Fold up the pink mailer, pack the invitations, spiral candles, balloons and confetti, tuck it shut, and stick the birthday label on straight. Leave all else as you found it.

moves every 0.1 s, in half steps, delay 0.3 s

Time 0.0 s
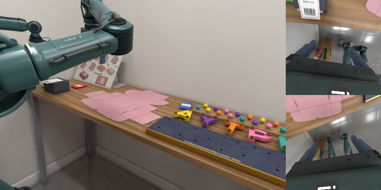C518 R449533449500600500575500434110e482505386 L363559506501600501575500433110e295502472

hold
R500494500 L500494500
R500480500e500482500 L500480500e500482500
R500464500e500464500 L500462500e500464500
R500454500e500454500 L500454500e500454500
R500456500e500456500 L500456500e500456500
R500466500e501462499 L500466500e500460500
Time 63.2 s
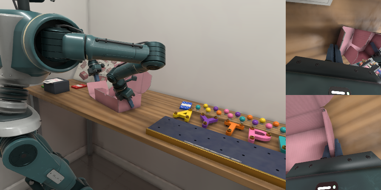C518 R490599494539585536568499427010e510521420 L432591558533587464560452436007e343529559

L531458471513488487500
L536462468514486483520
L542472463515486481500
L545482460517486483519
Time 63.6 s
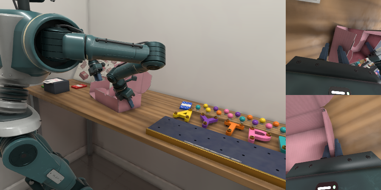C518 R490599494539585536568499427010e510521420 L436587553539587469559451436033e342529559

L546496455515488484500
L546508453514490486513
L547522451510492487500
L544532454507492490492
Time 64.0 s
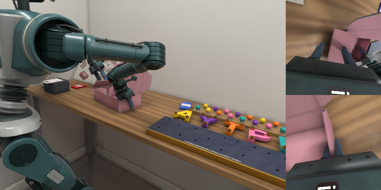C518 R490599494539585536568499427010e510521420 L445581545553583485559451437062e341528559

L531530466506494494500e534522497
L515524479507498498490e521512498
L504524493517498508500
L500530500526496517490
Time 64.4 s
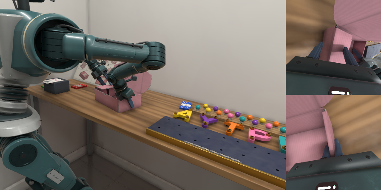C518 R490599494539585536568499427010e510521420 L454585535561579494559449437063e348533559

L501528504526496517500
L503526503521498512500
L500532506520498511500
L497538506519498512490
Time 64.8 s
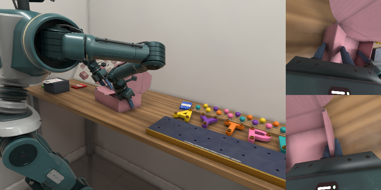C518 R490599494539585536568499427010e510521420 L455588533557582507563462432048e354535559

L496546507519498515490
L501534501520500514500
L503526503521500512500
R501502501500500500500 L503498503496500499500
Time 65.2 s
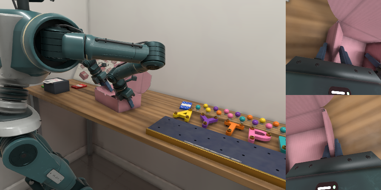C518 R490599494539585536568499427010e510521420 L454592534552583519566475429039e359536558

L501492501
R503502503 L501492501493500496504
hold
hold
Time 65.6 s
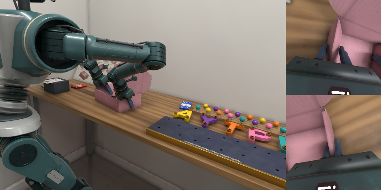C518 R490598494539585536568500427010e510520420 L454594534549584524567481428039e364538557

L499502501500500500495
R501506501
R501514501503500497500 L500504500503500503500
R501524501504500496500 L500508500506502506500
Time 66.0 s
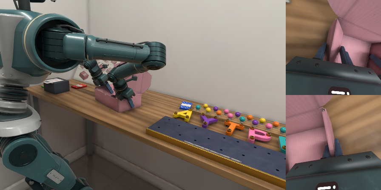C518 R490598494538585536569500427010e510520420 L455593534550584523567480428044e362538557

R501526501 L500512500511502508500
L500518503516500510490
L497518506519498512487
L494516509516500512490
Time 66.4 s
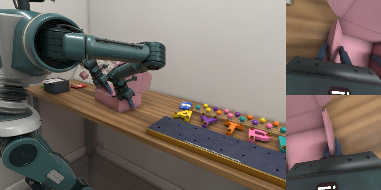C518 R490599494539585536569500427010e510521420 L454594534548584526567484427039e363537557

L492514511509500511490
L489510514503500506490
L490506513500500503490
L493502513499500501490
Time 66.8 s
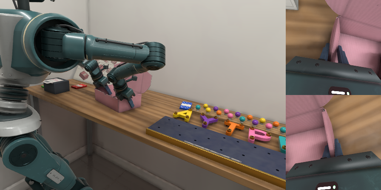C518 R490599494539585536569500427010e510521420 L453595535541583537568499426024e368538556

hold
hold
L497500509501498501495
L497500509501498501494
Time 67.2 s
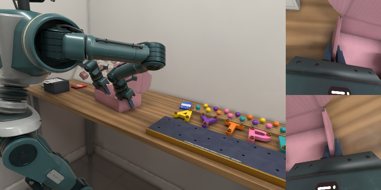C518 R490599494539585536569500427010e510521420 L452596536541584536567499426013e368538556

L499500507501500501495
L499500507500500503495
R501526499503500497500 L500500506499500501495e500490503
L500500506
